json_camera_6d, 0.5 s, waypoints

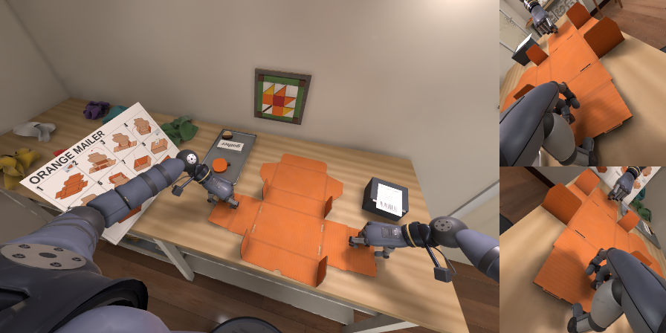R 363 267 641, -6 67 74, -94 -29 18, 32, tips 16 14 108, 16 78 108, 6 44 74, -10 40 66, -22 39 60. L -96 148 752, 6 70 71, -94 -19 27, 32, tips 16 -13 108, 16 -78 107, 6 -43 75, -10 -40 66, -22 -39 60. Base. Camera 663, 0 -68 -73
{"right": {"position": [0.363, 0.267, 0.641], "rotation": [-0.337, 0.687, -0.644, -0.939, -0.291, 0.181], "gripper": 0.032, "thumb": [0.016, 0.014, 0.108], "index": [0.016, 0.078, 0.108], "middle": [0.006, 0.044, 0.074], "ring": [-0.010, 0.040, 0.066], "little": [-0.022, 0.039, 0.060]}, "left": {"position": [-0.096, 0.148, 0.752], "rotation": [-0.329, 0.688, -0.647, -0.942, -0.194, 0.272], "gripper": 0.032, "thumb": [0.016, -0.013, 0.108], "index": [0.016, -0.078, 0.107], "middle": [0.006, -0.043, 0.075], "ring": [-0.010, -0.040, 0.066], "little": [-0.022, -0.039, 0.060]}, "base": [0.000, 0.000, 0.000]}

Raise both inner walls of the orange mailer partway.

{"right": {"position": [0.341, 0.233, 0.616], "rotation": [-0.335, 0.687, -0.644, -0.940, -0.292, 0.177], "gripper": 0.028, "thumb": [0.015, 0.018, 0.105], "index": [0.016, 0.078, 0.108], "middle": [0.006, 0.044, 0.074], "ring": [-0.010, 0.040, 0.067], "little": [-0.021, 0.039, 0.060]}, "left": {"position": [-0.075, 0.126, 0.717], "rotation": [-0.331, 0.687, -0.647, -0.941, -0.192, 0.277], "gripper": 0.027, "thumb": [0.016, -0.018, 0.106], "index": [0.016, -0.078, 0.108], "middle": [0.006, -0.043, 0.074], "ring": [-0.010, -0.041, 0.066], "little": [-0.022, -0.040, 0.060]}, "base": [0.000, 0.000, 0.000]}
